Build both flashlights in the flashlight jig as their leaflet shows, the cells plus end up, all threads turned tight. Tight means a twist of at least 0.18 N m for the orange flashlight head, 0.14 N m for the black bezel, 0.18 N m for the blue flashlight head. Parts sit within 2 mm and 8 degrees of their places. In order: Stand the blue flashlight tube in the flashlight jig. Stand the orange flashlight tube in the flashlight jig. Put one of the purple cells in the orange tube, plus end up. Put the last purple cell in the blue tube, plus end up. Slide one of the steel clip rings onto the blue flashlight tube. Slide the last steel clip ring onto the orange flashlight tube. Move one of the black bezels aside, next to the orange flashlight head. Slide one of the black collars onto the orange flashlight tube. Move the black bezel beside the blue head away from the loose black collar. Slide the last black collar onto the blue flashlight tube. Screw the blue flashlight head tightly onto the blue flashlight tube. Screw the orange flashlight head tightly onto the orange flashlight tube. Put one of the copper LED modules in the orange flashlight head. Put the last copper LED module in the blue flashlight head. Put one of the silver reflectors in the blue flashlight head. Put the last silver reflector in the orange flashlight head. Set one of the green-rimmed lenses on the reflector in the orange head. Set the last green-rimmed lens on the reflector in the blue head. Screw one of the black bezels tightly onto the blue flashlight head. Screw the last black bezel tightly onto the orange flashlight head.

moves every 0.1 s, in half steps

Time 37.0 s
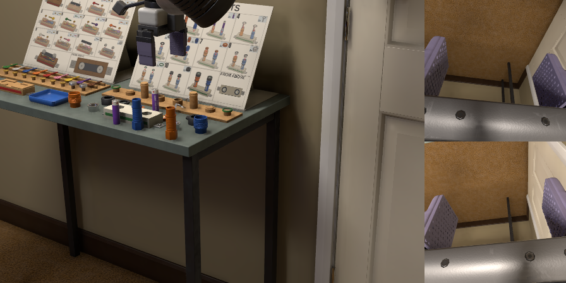C521 R519570695500600500557500582094e596550687 L473593614500600500557500582094e495543535

hold
hold
R503506497
R508512491499498502500
R514522486496498502500e518516481
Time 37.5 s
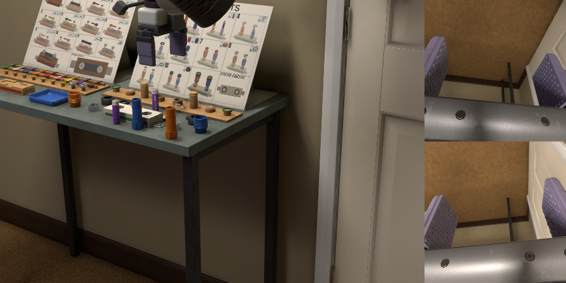C521 R520572693499600499557501582094e597551687 L473593614500600500557500582094e495543535

R519530479496498502500e524524473
R524536473496498505500e532526467
R532540469495496503500e541530461
R539546464495496503500e546530455
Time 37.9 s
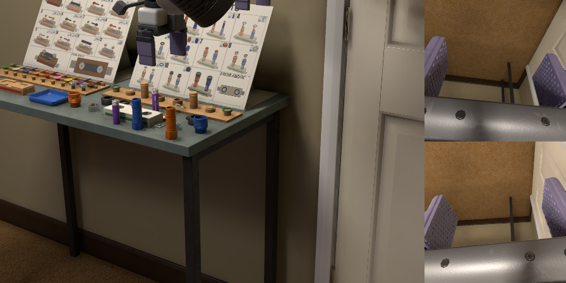C521 R526580688497600496555505583094e604556680 L473593614500600500557500582094e495543535

R544550461493496505500e554532449
R551552459495498506500e562532442
R559552458495498506500e569530437
R568552454495498503500e574524431
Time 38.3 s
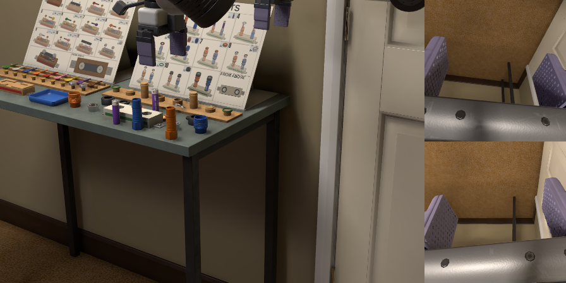C521 R538591678493599491553511584094e617563667 L473593614500600500557500582094e495543535

R573550454495500503500e579518427
R578546455e583512426
R585542458500502503500e585506422
R589538459e588498419
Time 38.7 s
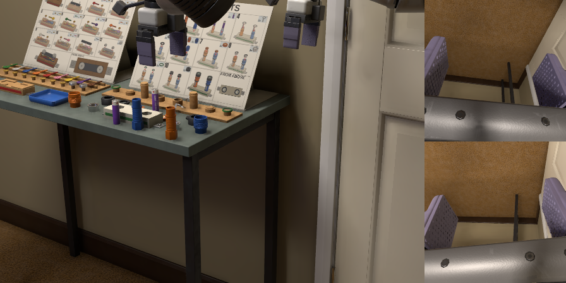C521 R556601669490599490553514584094e635566651 L473593614500600500557500582094e495543535

R595534461e586488418
R596526464503502500500e584480421
R596520467505502497500e581474424
R598514471507502495500e578468429
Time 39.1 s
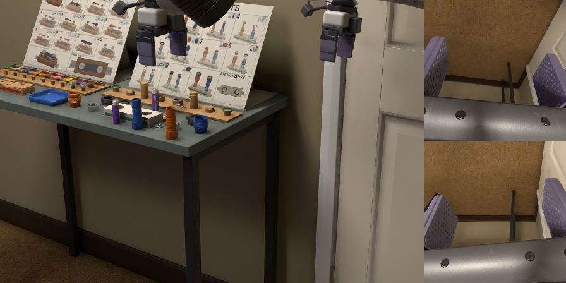C521 R577606661491599492554511583094e653562634 L473593614500600500557500582094e495543535

R595508474507502495500e572462432
R593504477505502494500e567460436
R588500481506500492500e559458442
R581496483508500493500e554458449
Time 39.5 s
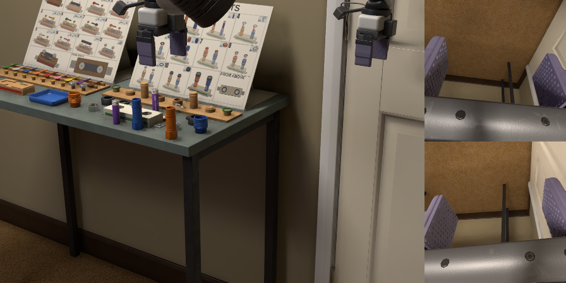C521 R596607657496600497555505583094e668553620 L473593614500600500557500582094e495543535

R571492485508500493500e546458455
R564492487506498492500e539462462
R553492491505498494500e531466468
R543492494504498495500e524472476
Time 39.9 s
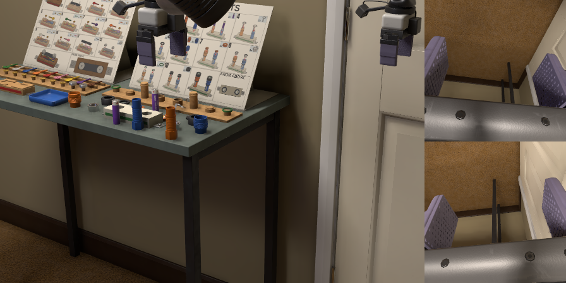C521 R609605654500600501554499584094e677545612 L473593614500600500557500582094e495543535

R532492495504500495500e518478481
R520496498503500497500e510486488
R510498498
hold
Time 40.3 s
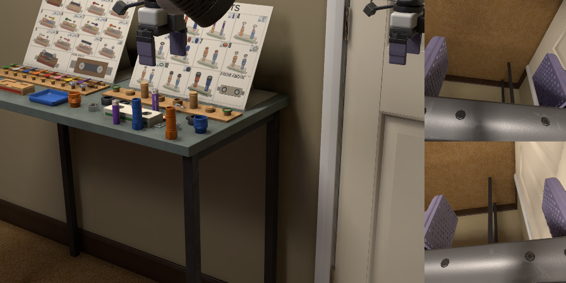C521 R613604654502600503554497584094e680541609 L473593614500600500557500582094e495543535

hold
hold
B502500498
B508500493
B517500485
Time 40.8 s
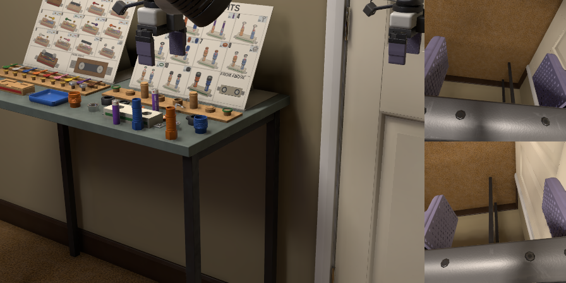C521 R613604654502600503555497583094e679541609 L472593617500600500558500581094e493543537

B526500477
B535500470
B543501463
B550503456
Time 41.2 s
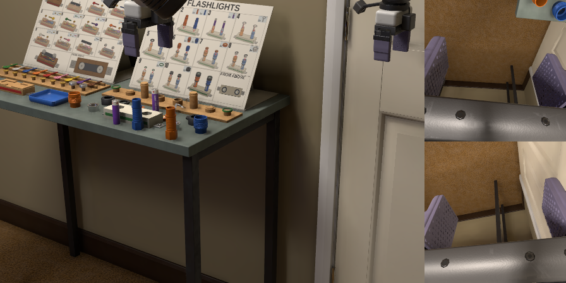C521 R606604662502600503563497577094e669541610 L462593638500600500566500575094e478543554

B556505451
B561508448
B564511445
B566513442
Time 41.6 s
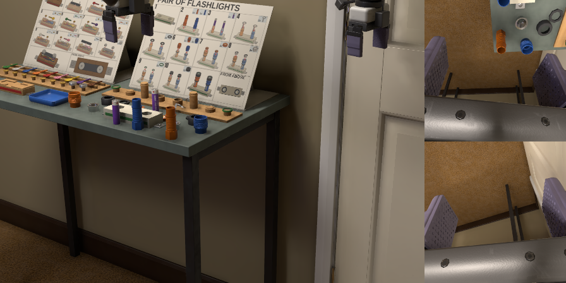C521 R594604673502600502575497566094e648541612 L447593673500600500577500563094e451543587

B567516441
B566520441
B563523443
B560524445
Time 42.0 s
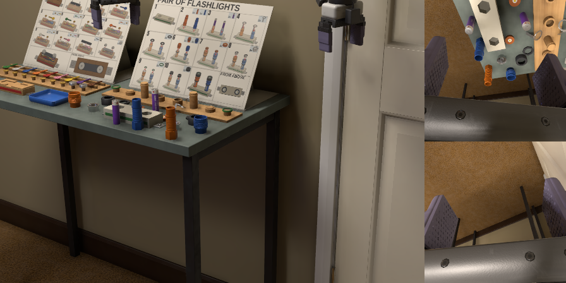C521 R579604684503600502585497552094e623541614 L435593710500600500587500549094e424543625

B555524448
B548524453
B542523458
B535521464
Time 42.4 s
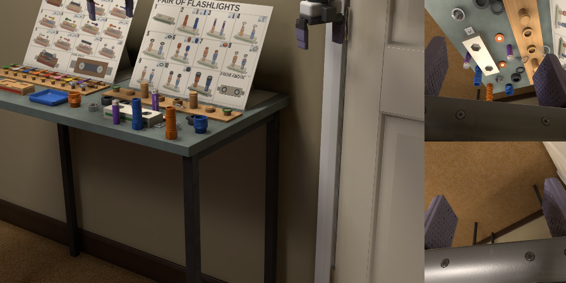C521 R568604691503600501592497540094e600541617 L429593736500600500593500536094e405543656

B527518471
B520513479
B513508486
hold
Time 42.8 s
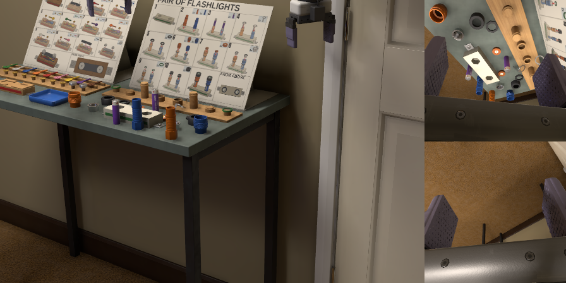C521 R563604694503600501594497534094e589541618 L427592747500600500595500531094e397543671

hold
hold
hold
hold
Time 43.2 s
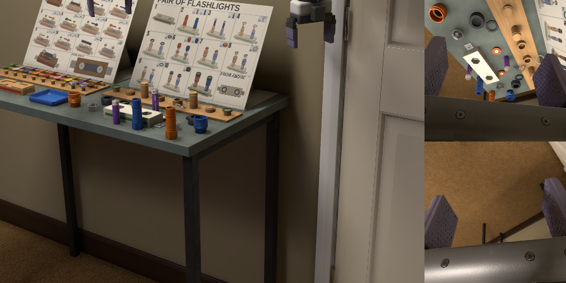C521 R563604693503600501594497534094e589541618 L427593746500600500595500531094e397543671

hold
E501500
E513502
E538506
E571511
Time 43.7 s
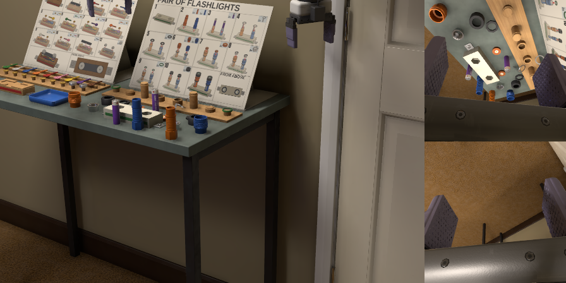C521 R563604693503600501594497534094e589541618 L427593747500600500595500531094e397543671

E604516
E629520
E645522
E650523
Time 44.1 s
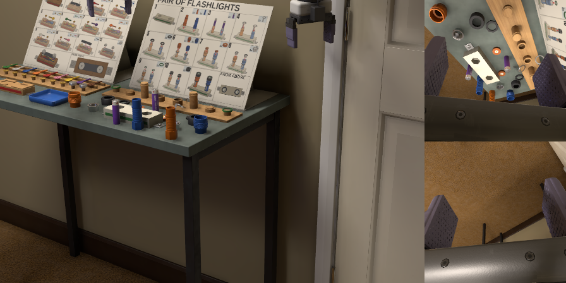C521 R563604693503600501594497534094e589541618 L427593747500600500595500531094e397543671

E644521
E626519
E598515
E562510
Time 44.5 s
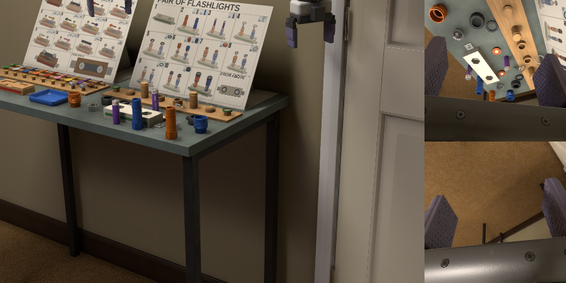C521 R563604693503600501594497534094e589541618 L427593747500600500595500531094e397543671

hold
hold
hold
hold
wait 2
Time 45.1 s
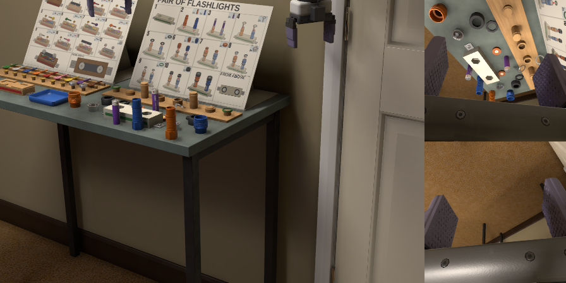C521 R563604693503600501594497534094e589541618 L427593747500600500595500531094e397543671

L505504488500500500460
L509510470500500500460
L518522444500500500460
L524530423
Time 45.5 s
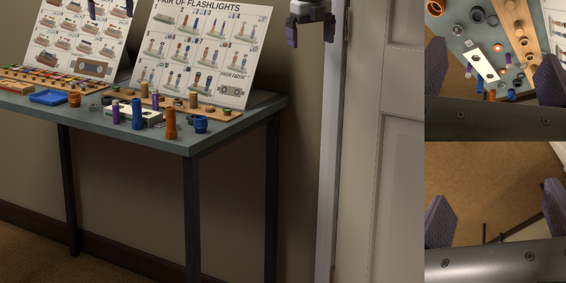C521 R563604694503600501594497534094e589541618 L429595740500600500595500531093e396544665

L529536407500500500460
L533538399500500500460
L535540397500500500464
L533540397
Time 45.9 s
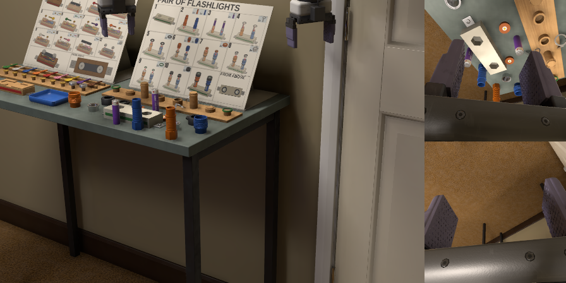C521 R563604694503600501594497534094e589541618 L436603719500600501595500531057e395547649

L531540398
L533542397
L533544399e501496435
L533544399
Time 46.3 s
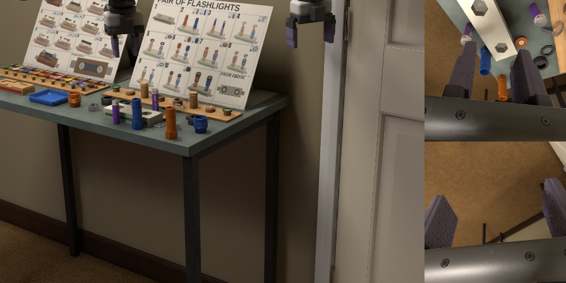C521 R563604693503600501594497534094e589541618 L443612697500600500595500531039e395547633

L531546400
L532548402
L526546416
L521542433
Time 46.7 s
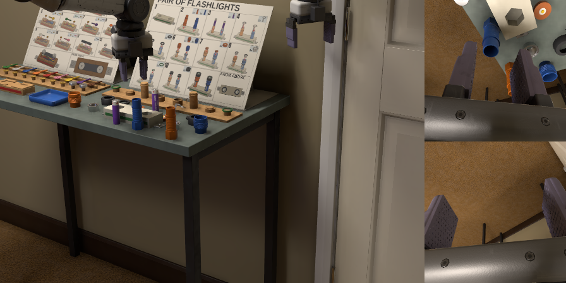C521 R563604693503600501594497534094e589541618 L450622676500600500595500531039e398547620

L514532458
L507522477
L503512491
hold
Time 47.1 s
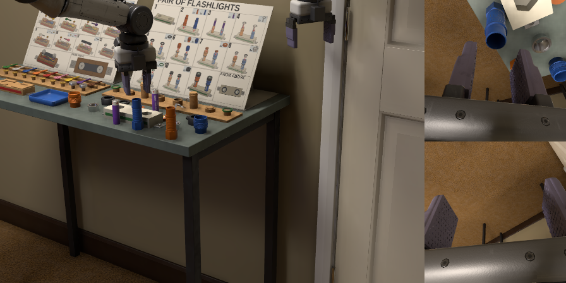C521 R563604694503600501594497534094e589541618 L452628670500600500595500531039e400547617

hold
hold
L499508503500510500500
L496516501498520501500
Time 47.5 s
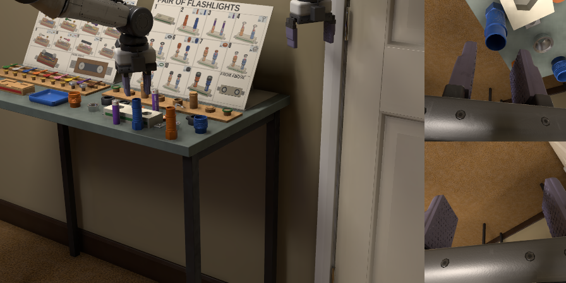C521 R563604693503600501594497534094e589541618 L451629670500600500597500526039e400547617

L496518501497524499500
L496518501499522498500
L498518501500514500500
L500516500
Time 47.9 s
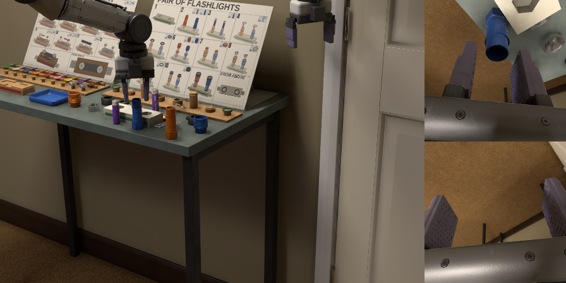C521 R563604693503600501594497534094e589541618 L451633670500600499599500513039e400548620

L500516500
L500518500
L500516500
L500512500
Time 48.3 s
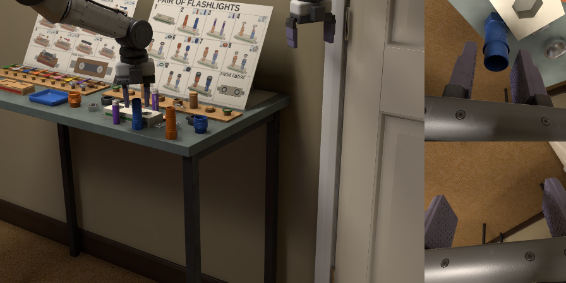C521 R563604694503600501594497534094e589541618 L451636670500600499599500513039e401549620

hold
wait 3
L500500500500500500461
hold
hold
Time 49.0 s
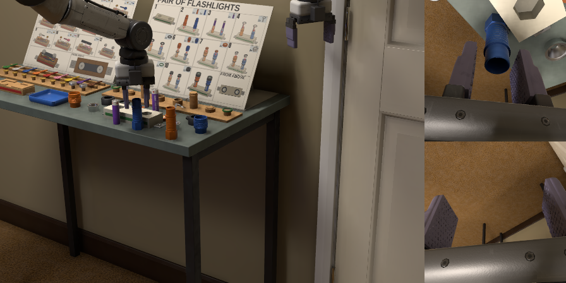C521 R563604693503600501594497534094e589541618 L451637670500600499599500513039e401549620

hold
hold
hold
L500498500
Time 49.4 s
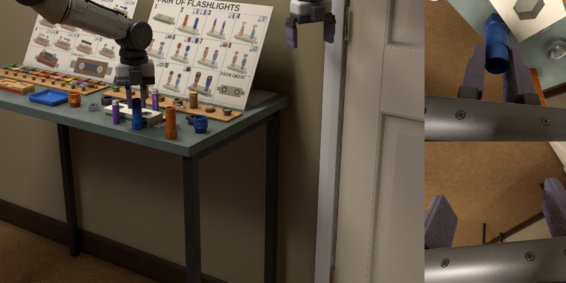C521 R563604693503600501594497534094e589541618 L451637670500600499599500513022e401549620

L500486500
L500466500500498500500e483488499
L501440502500496500500
L502418508500492500500
